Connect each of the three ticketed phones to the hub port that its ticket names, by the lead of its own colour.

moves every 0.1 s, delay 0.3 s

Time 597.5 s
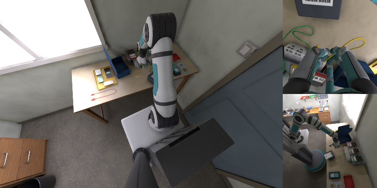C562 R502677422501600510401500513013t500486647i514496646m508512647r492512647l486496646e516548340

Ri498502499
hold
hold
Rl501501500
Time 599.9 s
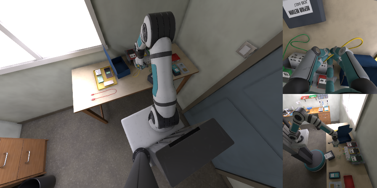C562 R499677418503600507408499539012t500486647i513496647m508511647r492512647l487496646e515547339

R494499489499518501500
R495499489499519501500
R495500489499519501500
R494501489499519501500
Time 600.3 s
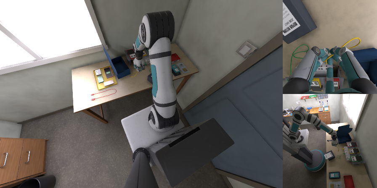C562 R495677413503600504425500566012t500486647i513496646m508512646r492512647l486496646e513546337

R494500489500519501500
R495500489500518501500
R495500489499518501500
R494500489499519502500
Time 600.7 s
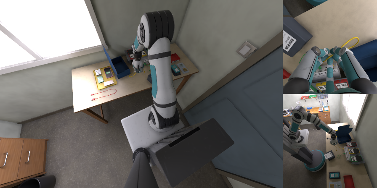C562 R492678408503600502447500585012t500486647i513496646m508512646r492512647l486496646e512545335

R494500489500519502500i498502499
R494501488500519501500
R495501488500518501500
R495501489500518501500m502496500
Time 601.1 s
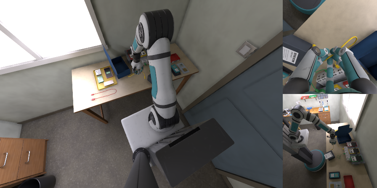C562 R490678404501600501473500596012t500486647i513496646m508512646r492512647l486496646e511543333

R494501489500519501500
R494501489500519501500
R495501488500519501500
R495501488500519501500m502497499
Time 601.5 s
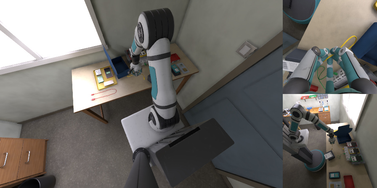C562 R487679399500600501500499600012t500486647i513496647m508511647r492512647l486496646e510542332

R494502488500518501500
R494502489500518501500
R494502489500519501500
R494502488500519501500
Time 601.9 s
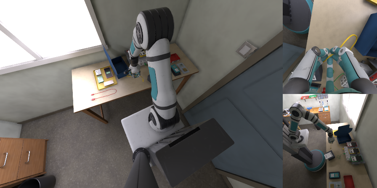C562 R484680394499600501528499596012t500486647i513495647m508511647r492512647l486496646e509541330

R494502488501519501500l501500500
R494502488501519501500i497503498
R494503489500518501500
R493503489500518501500
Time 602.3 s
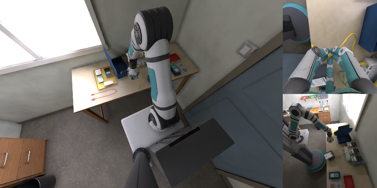C562 R481681389498600501554500584012t500486647i513495647m508511647r492512647l486496646e508540328

R492504489501519501500
R491504489501519501500i497504498m502498499
R490504489501519501500
R489505490501519501500
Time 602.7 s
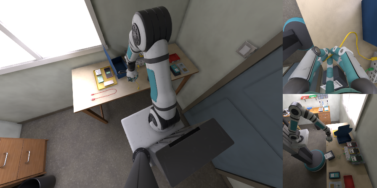C562 R478682385498600502573500569012t500486647i513495647m508511647r492512647l487495647e507540327

R488506490502518501500
R486508491502518501500
R484509490502519501500
R483509491502519501500i497502498
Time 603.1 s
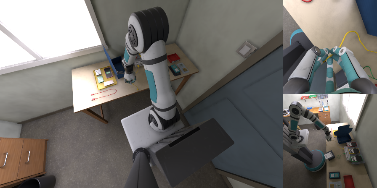C562 R472685381498600505591500542013t500486647i514496647m509512646r492512647l487496646e503540325

R483509492503517501500m501496499
R485507493503515501500
R492504495501510501500
hold
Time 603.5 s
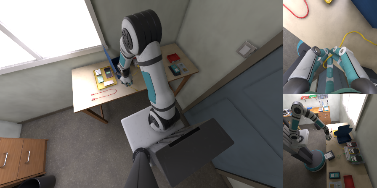C562 R465689377499600509599500516013t500486647i513496646m509512646r492512647l487496646e498542325

hold
hold
hold
Rm502497500
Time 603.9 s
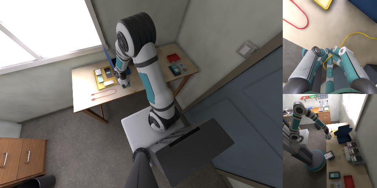C562 R462691376500599511600500504012t500486647i513496646m508511646r492512647l487496646e496543325

hold
hold
R502499500i498503499
hold
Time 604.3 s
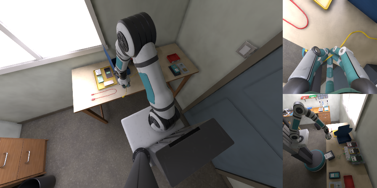C562 R462691376499599511600500504012t500486647i513496646m508511646r492512647l487495646e496543325

hold
hold
hold
Rm501498499
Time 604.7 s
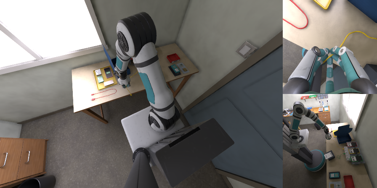C562 R462691376499599511600500504012t500486647i514495647m508511647r492512647l487495646e496543325

hold
Ri497504498
hold
hold
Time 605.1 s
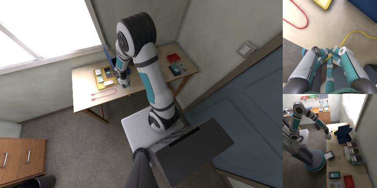C562 R462691376499599511600500504012t500486647i514495647m508511647r492512647l487495646e496543325

hold
hold
Ri497503498
hold
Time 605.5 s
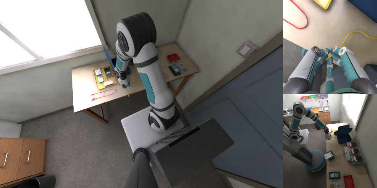C562 R462691376499599511600500504013t500486647i513496647m508512647r492512647l487495646e496543325

hold
hold
R500507500
R499515500500501500500m501497500
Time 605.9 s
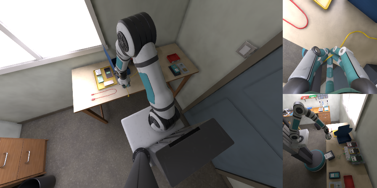C562 R462691376499599511600500504013t500486647i513496647m508512647r492512647l487495646e496543325

R499519501500502500500i497502499
R499518501500503500500
R498518502499503500500m501497499
R497518503499502500500i497503498
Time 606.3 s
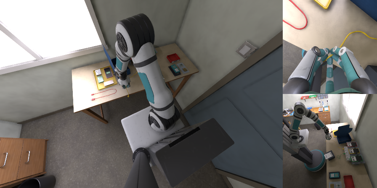C562 R461695376500599510600500503012t500486647i513496647m508511647r492512647l487495646e493546328

R496517504498502500500
R496515504498502500500t500499500i499502498m502498499r499501500l498500500
R498509502499502501500t500495500i503501498m505502499r497503500l495499500
Rt500490500i508500498m508506499r495507500l491497500
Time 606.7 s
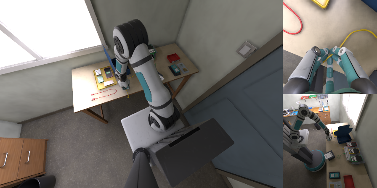C562 R460704377500600509600500500012t500486647i513496647m508511647r492512647l487495646e489552333

R501503500500500500500t500486501i511498499m510509499r492510501l486495501
Rt500486501i511498499m509509500r491512502l486494502
Rt500487502i506497501m503506501r491511503l487495503
Rt500490502i502498502m499502501r493510503l489495503
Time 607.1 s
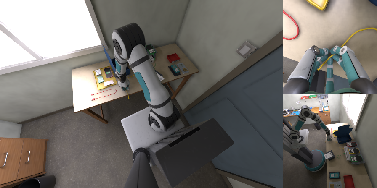C562 R458706378500600507600500498019t500483645i517496645m512514645r491513644l485496644e488554335

Rt500502500i494500499m494496498r501498500l502500500
Rt500517493i479506489m485482488r513483490l519506490
Rt500530484i465511474m478471474r522470475l535511476
Rt500530480i465511469m478471470r523469468l536512469
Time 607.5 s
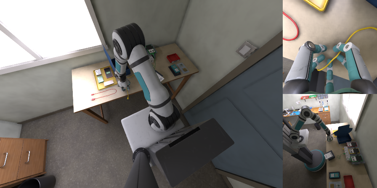C562 R458706379500600507600500498037t500472645i525493646m517521646r485520645l477493644e488554335

Rt500488507i517495510m510514510r491513509l484496509
R501498499t500486508i522493513m512518513
R501497499i526493513m514520512
R501496499t500490505i512497505m507510505r494508504
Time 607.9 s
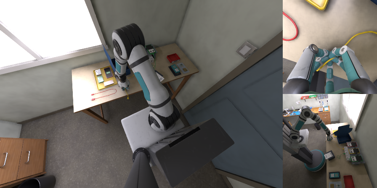C562 R459707378500600507600500498002t500489639i506497636m505507636r495507637l494497636e488555335

R502495499t500494503i501500501r495506503l494498503
R502491500t500497501i496501499
R501485500t500500499i496501498m499498499r499501501l499499501
R501480500t500502499m498497499r500499500l501500500
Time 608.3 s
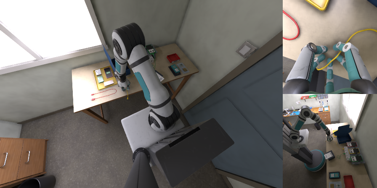C562 R459706378500600507600500498035t500475647i529491649m517523648r487519646l477493646e488554334

R501477500m497496498r501499499
R501478499
R501486499
hold
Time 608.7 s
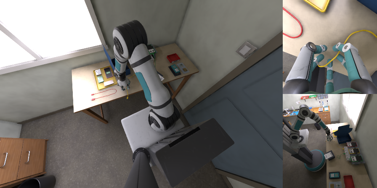C562 R459699378500600507600500498037t500475647i524492647m516522648r485521647l476492647e491549330

hold
hold
hold
hold
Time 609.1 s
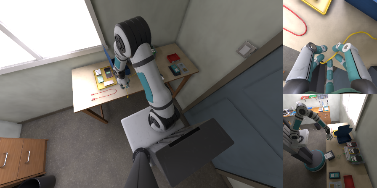C562 R459695378500600507600500498034t500475647i524492646m515520646r485521647l476492647e493547329

hold
hold
hold
hold
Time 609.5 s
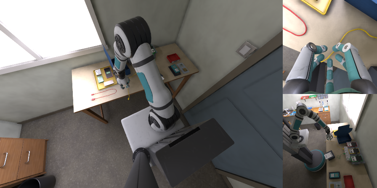C562 R459695378500600507600500498034t500475647i524492646m515520646r485520647l476492647e493547329

hold
hold
hold
R502498498500497500500t500497500i502499500m502502500r498502500l497499500
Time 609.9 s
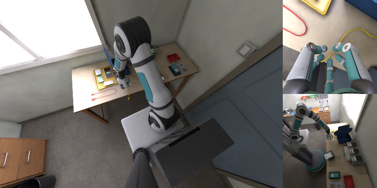C562 R459695378500600507600500498034t500475647i524492646m515520646r485520647l476492647e493547329

R502497495500495500500i503499500m502503500
R502497493499493500500
R502496493499491500500
R503496491499488500500
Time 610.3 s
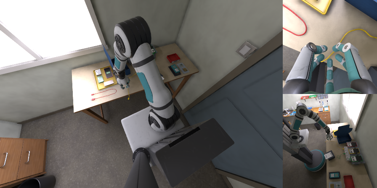C562 R459695377500600507600500501036t500474647i525492646m515521646r485521646l475492647e493546328

R503496488499485500500
R504495486499482500500
R504494484498479499500
R504494481498475499500
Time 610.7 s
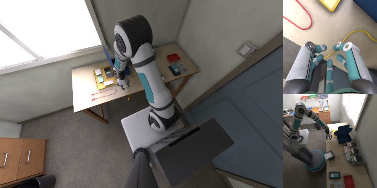C562 R459693374500600506599499516040t500472647i527491647m517523646r483522647l473491647e494545326

R504493480498472499500
R504493478497469499500
R505494477497465499500
R505496477499461499500
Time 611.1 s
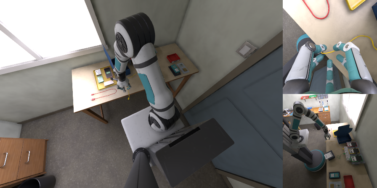C562 R460691368499600504590499543040t500472647i527491647m517523646r483522647l473491647e495542323

R505498477500459499500
R504500478501456500500
R504501480501453500500
R504503482501452500500
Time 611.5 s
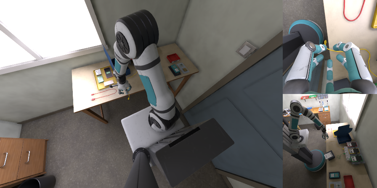C562 R462689358500600501557499582040t500472647i527491647m517523646r483522647l473491647e496539318

R503505484501451500500
R503507485500451500500
R502508486499451499500
R501509488498451498500
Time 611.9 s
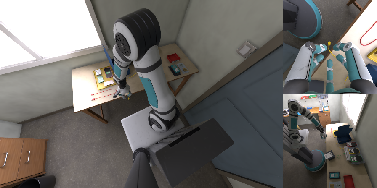C562 R463690349499600502483497599040t500472647i527491647m517523646r483522647l473491647e496537314

R500510489497451496500
R500511491496453494500
R499511491495454492500
R499511492496456489500
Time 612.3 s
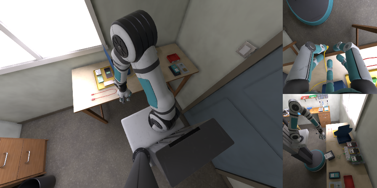C562 R463694343500600500422500562040t500472647i527491647m517523646r483522647l473491647e493539315

R499512493499458487500
R499513494502462486500
R499512495505466485500
R500512497510470484500
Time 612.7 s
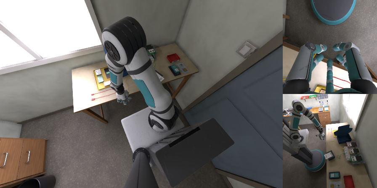C562 R463699340513599498401513507040t500472647i527491647m517523646r483522647l473491647e486543316

R500512498514473484500
R501512499519476485500
R502511501522479487500
R502511502524482488500
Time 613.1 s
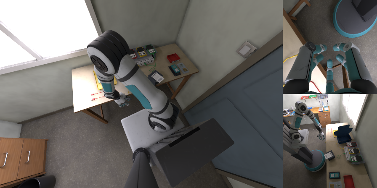C562 R463705339534592521419540456040t500472647i527491647m517523646r483522647l473491647e470552310

R502510503524484489500
R503510503524486490500
R503509503522487491500
R503508503519488492500
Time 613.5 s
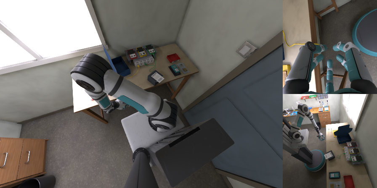C562 R463710341539571558445569453040t500472647i527491647m517523646r483522647l473491647e454567299

R503507503517490494500
R503506503514492495500
R503504503511493495500
R503503502509494496500
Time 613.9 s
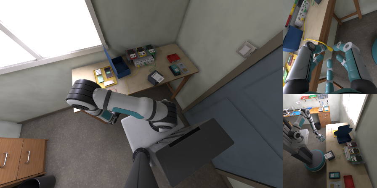C562 R464712343535547581461586467040t500472647i527491647m517523646r483522647l473491647e446581292

R503503502507495496500
R502502501506496497500
R502501501504497498500
R501501501502498499500
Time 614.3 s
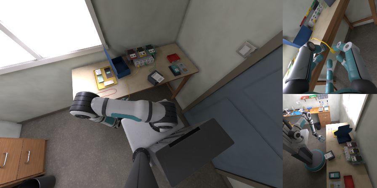C562 R465714344527528592471594480040t500472647i527491647m517523646r483522647l473491647e441596287

R501500500
hold
R501499500
hold
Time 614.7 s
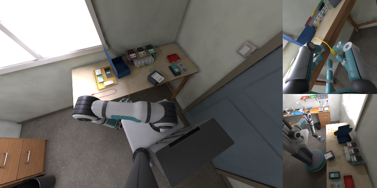C562 R465715345524523594475595484040t500472647i527491647m517523646r483522647l473491647e441599286

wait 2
R502500502501500500500t500499500r500501500
R503500504502501500500
R504500507502501500500
R505501509503500499500
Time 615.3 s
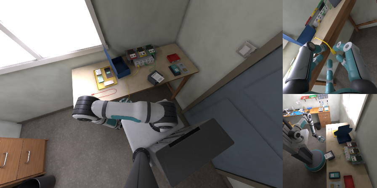C562 R465715345524522594475595484040t500472647i527491647m517523646r483523647l473491647e441600287

R505501511503500499500
R504501510503500500500
R504501508502500500500
R503500505502500500500
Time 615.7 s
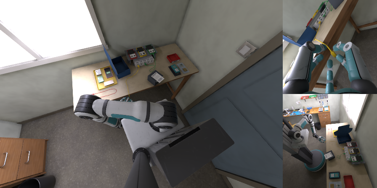C562 R466715349525518595476596488041t500471647i527491647m517523646r483523647l473491647e440603290

R502499503
hold
hold
hold
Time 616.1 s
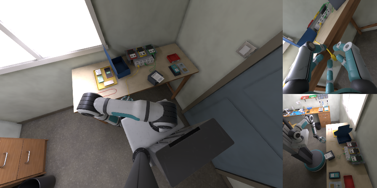C562 R467716352526516595476597491041t500471647i527491647m517523646r483523647l473491647e440605293

hold
R501500501
R502500503t500502500i499500500m499499500r501498500l502501500
R502500504t500503499i496501499m498497499r502496499l505502498
R502500504t500509496i489504495m493490495r507490495l512504494
R502500504t500501500i499500500m499499500r501499500l502501500
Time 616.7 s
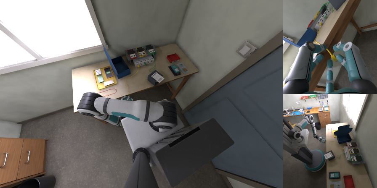C562 R467716352525516595476597491041t500472647i527491647m517523646r483523647l473491647e440605294

R502500503m501502501r499502501l497499501
Rm503505503r497505503l494498503
Rr498503501
R501499500m501501500l496499501
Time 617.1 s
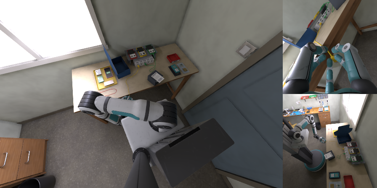C562 R468716354526516595476597491030t500476645i521493645m514518645r486518645l480494645e441605295

Rl496499502
hold
Rl495498502
hold
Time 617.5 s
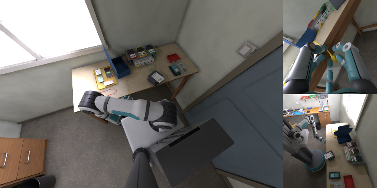C562 R468716354525516595476597491037t500474646i525492646m516522646r484522647l477493645e441605296

Rl494498502
hold
R502498501l493497502
R502498502t500501500i499501500m500499500r501499500l497499502
R502498502t500505500i496502500m498497500r503496500l503500501
Rt500508500i493503500m495494500r505493500l507501501
Rt500511500i490503500m494492500r506491500l509502501
Rt500505500i496501500m494492500r503496500l504501500
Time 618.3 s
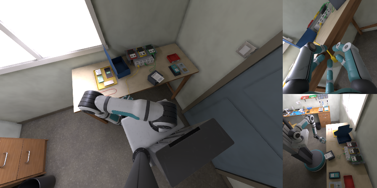C562 R468716354525516596476597491035t500475647i524492646m516521646r485521647l478493646e441605296

Rt500505500i495501500m501502500r500501499l505502500
Rt500501499i498501499m497498498r504497498l503501498
Rt500504497i493502496m494495495r507493495l507502496
Rt500506497i491503495m492491495r509490495l509503495
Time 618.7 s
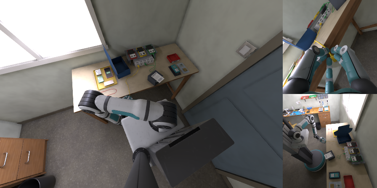C562 R468716354525516595476597491021t500484647i517495647m513515648r487515647l484495647e441605296

R501499500i493502496
hold
Rl504501498
hold
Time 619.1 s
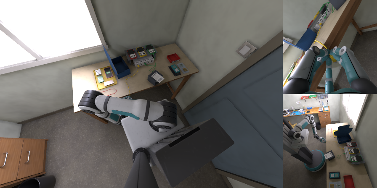C562 R468716354525516595476597491013t500489645i510497643m513511645r488510645l490497644e441605296

hold
Rr508495496
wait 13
R501498499498499499500
R501498499496498498500
R500497498494498498500
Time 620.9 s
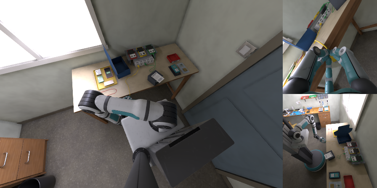C562 R468716354525516595476597491013t500489645i510497643m513511645r488510646l491497644e441605297

R500496497492497497500
R500495497489495495500
R501494496486493494500
R500493496483493493500
